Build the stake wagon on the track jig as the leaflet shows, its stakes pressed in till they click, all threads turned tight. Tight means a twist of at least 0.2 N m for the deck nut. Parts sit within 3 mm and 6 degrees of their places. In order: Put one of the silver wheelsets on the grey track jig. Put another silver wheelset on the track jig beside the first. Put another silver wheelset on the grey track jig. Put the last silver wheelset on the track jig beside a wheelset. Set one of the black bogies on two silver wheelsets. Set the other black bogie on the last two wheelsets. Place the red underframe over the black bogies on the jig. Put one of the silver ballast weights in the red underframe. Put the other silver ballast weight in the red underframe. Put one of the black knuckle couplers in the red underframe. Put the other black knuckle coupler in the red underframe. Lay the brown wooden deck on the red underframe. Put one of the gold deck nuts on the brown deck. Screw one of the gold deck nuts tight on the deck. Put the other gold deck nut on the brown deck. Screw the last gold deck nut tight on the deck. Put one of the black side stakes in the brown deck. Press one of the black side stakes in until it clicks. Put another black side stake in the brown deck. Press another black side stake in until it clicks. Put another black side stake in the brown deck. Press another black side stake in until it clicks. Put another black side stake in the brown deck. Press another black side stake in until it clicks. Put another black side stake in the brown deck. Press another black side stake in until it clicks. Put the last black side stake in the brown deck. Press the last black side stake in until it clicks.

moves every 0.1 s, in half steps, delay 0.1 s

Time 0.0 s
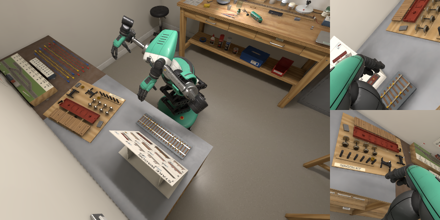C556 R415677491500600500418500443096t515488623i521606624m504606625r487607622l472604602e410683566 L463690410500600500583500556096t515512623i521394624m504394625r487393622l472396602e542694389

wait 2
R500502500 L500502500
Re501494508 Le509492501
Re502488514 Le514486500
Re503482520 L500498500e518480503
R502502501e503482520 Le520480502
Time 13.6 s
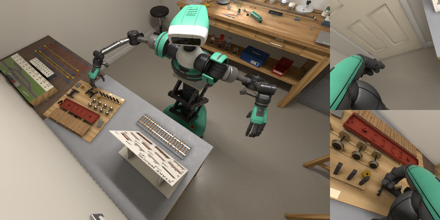C556 R361721455500600500440500420068t515505625i523588625m506588625r490540567l479539560e428679541 L613699352500600500523500597096t515512623i521394624m504394625r487393622l472396602e647703436

B511546551
B509534538
L494494508498498499500 B506521524
hold
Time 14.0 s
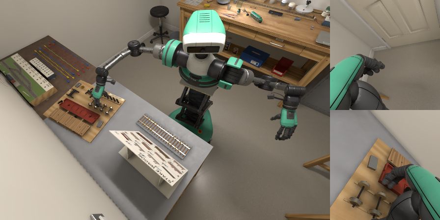C556 R379720417499600501452500412068t515505625i523588625m506588625r490540567l479539560e433679508 L643699349500600500509500600096t515512623i521394624m504394625r487393622l472396602e665703436

hold
hold
hold
hold
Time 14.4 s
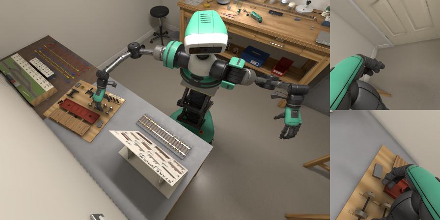C556 R382721410500600500454500411068t515505625i523588625m506588625r490540567l479539560e434679505 L648698350500600499506501600096t515512623i521394624m504394625r487393622l472396602e667703437

hold
hold
L499498502
hold
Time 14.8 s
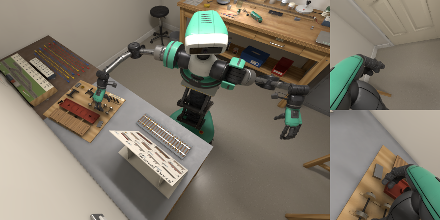C556 R383721409499600500454500411068t515505625i523588625m506588625r490540567l479539560e434679505 L648699349500600500506500600096t515512623i521394624m504394625r487393622l472396602e667703437

hold
R501508498
R503520500
R504540498498502499500
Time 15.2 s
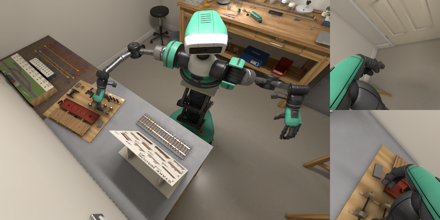C556 R383721409499600500454500411068t515505625i523588625m506588625r490540567l479539560e434679505 L648699349500600500506500600096t515512623i521394624m504394625r487393622l472396602e667703437

R504550498497502498500
R504554498
R503546500498502499500
R501534498
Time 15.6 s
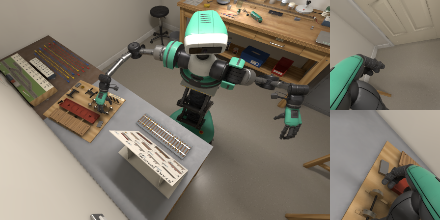C556 R383730409501600499453499412068t515505625i523588625m506588625r490540567l479539560e434680505 L648698349500600500506500600096t515512623i521394624m504394625r487393622l472396602e667703437

R500518500
R500508500
hold
hold
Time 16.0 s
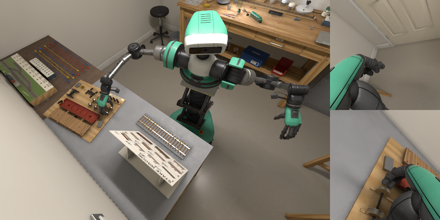C556 R383735409501600499452499412068t515505625i523588625m506588625r490540567l479539560e434681505 L648698349500600500506500600096t515512623i521394624m504394625r487393622l472396602e667703437

hold
Rt500504500i500495500m500495500
hold
Ri500495500m500495500
Rt500503500i500495500m500495500
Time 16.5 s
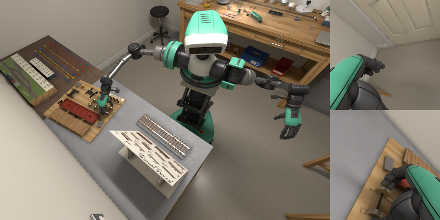C556 R383735409501600499452499412062t515508625i523584625m506585625r490540567l479539560e434681505 L648698349500600500506500600096t515512623i521394624m504394625r487393622l472396602e667703437

Rt500503500i500495500m500495500
Rt500504500i500495500m500495500
Rt500504500i500495500m500495500
Rt500502500i500499500m500499500r500500499l500500499
Rt500509499i500496499m500496498r500500498l500500498
Rt500516498i499493499m500493498r500500497l501500497
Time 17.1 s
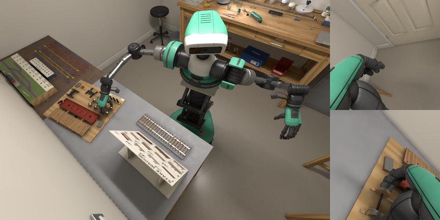C556 R383735409501600499452499412053t515510625i524579626m506579626r490540566l479539560e434681505 L648699349500600500506500600096t515512623i521394624m504394625r487393622l472396602e667703437

R502492501t501517498i499492499m500492498r500500497
R503476500t501518498i499490499m500490498r500500497l501500497
R520462489r500500497
R547456474r500500497l500500498
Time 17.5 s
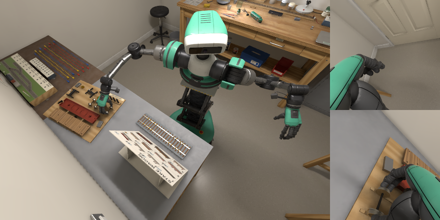C556 R384734409501600499452499412051t515512624i523578625m507578625r490540563l479539557e434680505 L648698349500600500506500600096t515512623i521394624m504394625r487393622l472396602e667703437

R577462456500502500500r500500497l500500498
R598474444500504500500
R611488439500506500500r500501497l500501498
R615494437498506499500
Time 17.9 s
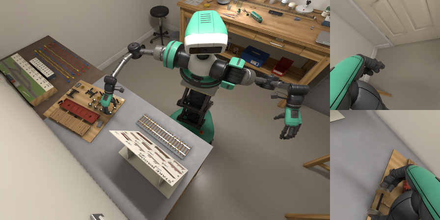C556 R397726402501600499451499413051t515512625i523578625m507578625r491540559l479539554e434680504 L648698349500600500506500600096t515512623i521394624m504394625r487393622l472396602e667703437

R615498437
R615500437500504500500r499501499l500501499
R615500437500506500500e498556430
R616500435e501552418
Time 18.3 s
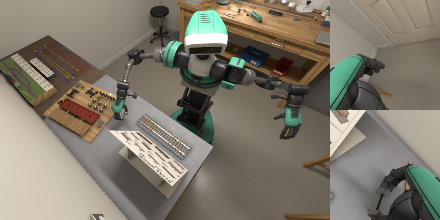C556 R420726389501600499448499414051t515512625i523578625m507578625r490541557l479541552e433689496 L648698349500600500506500600096t515512623i521394624m504394625r487393622l472396602e667703437

R615498437500504500500r500501499l500501499e507550410
R615498437500504500500e514548403
R615500437498506499500e521544397
R615500437e529538393
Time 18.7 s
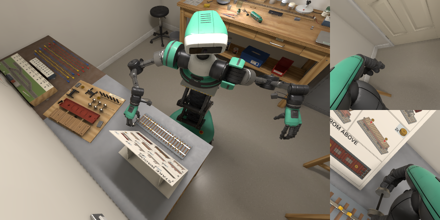C556 R440726378500600499445499416051t515512625i523578625m507578625r490542556l478542551e434700479 L648698349500600500506500600096t515512623i521394624m504394625r487393622l472396602e667703437

R615502437501504498500e537532392
R615498437500504500500e545524390
R617498438500506500500e553516390
R617500438e559512395
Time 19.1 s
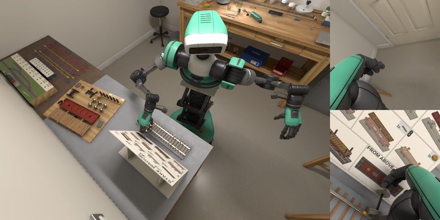C556 R466726364501600499442500418051t515512625i523578625m507578625r490542556l478542551e441706457 L648698349500600500506500600096t515512623i521394624m504394625r487393622l472396602e667703437

R615500437500504500500e568504399
R615500437498504499500e574500405
R614498438498506499500e580494410
R614500438e580480414
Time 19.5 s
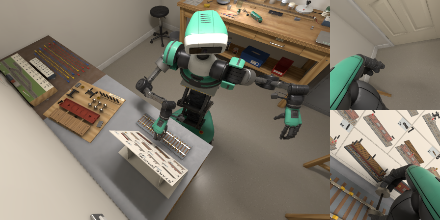C556 R486726353501600499440500420051t515512625i523578625m507578625r490542556l478542551e455707437 L648698349500600500506500600096t515512623i521394624m504394625r487393622l472396602e667703437

R603502443500504500500e572466426
R587508453e561472445
R556514469498504499500
R528518485
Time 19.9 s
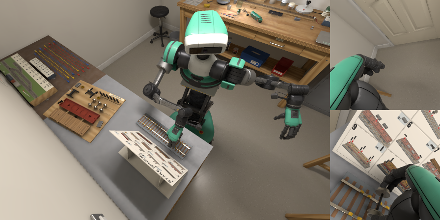C556 R510727340500600500437500422051t515512625i523578625m507578625r490542556l478542551e469703422 L648699349500600500506500600096t515512623i521394624m504394625r487393622l472396602e667703437

R507512497
R499506502
hold
hold
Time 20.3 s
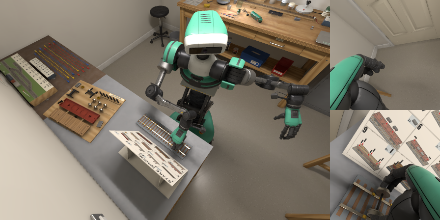C556 R513729339501600499436500423051t515512625i523578625m507578625r490542556l478542551e472703420 L648698349500600500506500600096t515512623i521394624m504394625r487393622l472396602e667703437

hold
R499504504502500501500
R500510507503500502500
R501514506
R500516503
